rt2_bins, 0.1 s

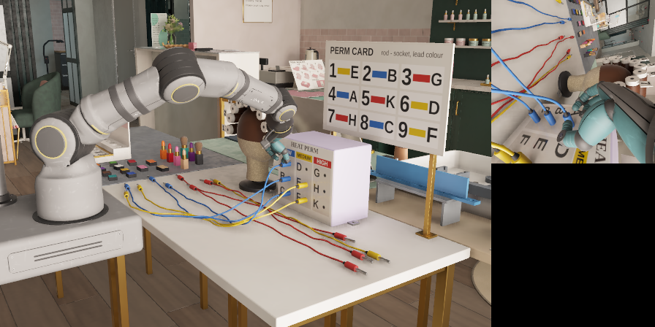R 626 28 142, 47 -2 -88, 6 100 0, 12, tips 15 22 90, 15 56 91, 6 37 61. Base. Camera -204 -1055 486, 53 81 -25, 83 -55 0

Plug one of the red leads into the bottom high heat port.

0 124 116 125 130 127 114 220 128 128 128 128 128 128 128 128 128 128 128 128
